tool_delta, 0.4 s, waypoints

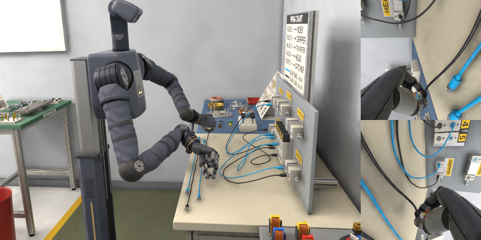R 98 558 1258, -1 64 -77, 100 -7 -7, 0, tips 13 36 125, 16 58 127, 7 44 64, -10 41 58, -21 40 52. L 142 560 1869, 10 64 76, -99 8 7, 1, tips 13 -35 125, 17 -57 126, 7 -44 64, -10 -42 57, -21 -41 52. Base. Camera 604, -1 26 97, 100 3 0

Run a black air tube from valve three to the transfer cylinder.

R500500500500500500499t503510497i501489497m500500500r500499500l500500500 L500500500500500500499t502491497i501508498m500500500r501500500l501500500 B500500500
